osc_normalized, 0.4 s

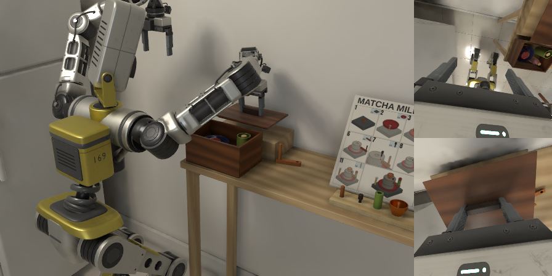R 520 -228 150, 14 0 -99, 6 -100 0, 70. L 367 91 358, 0 0 -100, 0 -100 0, 110. Base. Camera -777 -1082 733, 70 58 -41, 63 -77 -1

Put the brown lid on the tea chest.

[-0.484, 0.024, 0.082, 0.000, 0.000, 0.000, -0.06, 0.000, 0.000, 0.000, 0.000, 0.000, 0.000, -1.00, 0.000, 0.000, 0.000]
